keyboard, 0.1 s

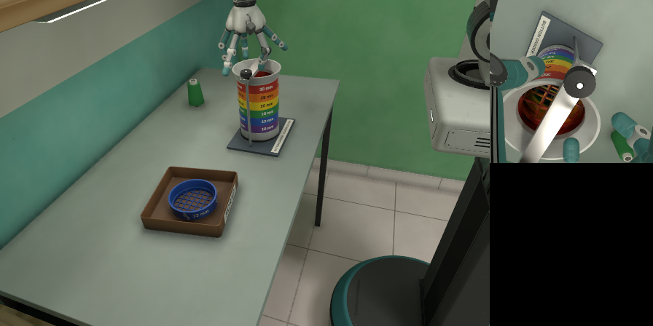R -14 376 950, 0 100 0, -68 0 73, 85, tips 0 -51 147, 112 -37 129, 30 41 146, -29 40 146, -113 -37 129. Camera 671, -4 61 79, 100 6 0

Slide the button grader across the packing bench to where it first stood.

> d4 w10 q4 z21 thumb 0 -3 0 middle 2 3 0 ring -2 3 0
